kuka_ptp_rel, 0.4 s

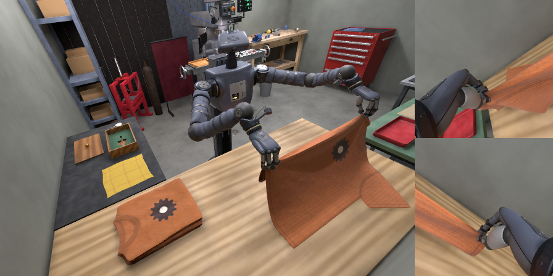R joints 69 35 -35 82 40 -80 23, 714 -281 1067, 25 0 -97, 97 1 25, 1, tips 16 35 125, 21 50 126, 9 52 126, -13 48 122, -28 49 110. L joints 77 46 -51 83 51 -72 29, 708 314 1068, 25 0 -97, -97 -1 -25, 1, tips 16 -38 126, 21 -53 126, 6 -55 127, -13 -47 121, -28 -49 110. Torso joints 637. Base. Camera 1058 -684 1576, -73 33 -59, 47 87 -10

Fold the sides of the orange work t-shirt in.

R: GRIP(0.0)
L: PTP_REL {A1 0.00, A2 0.15, A3 0.06, A4 0.20, A5 0.08, A6 -0.10, A7 0.02}
L: GRIP(0.0)
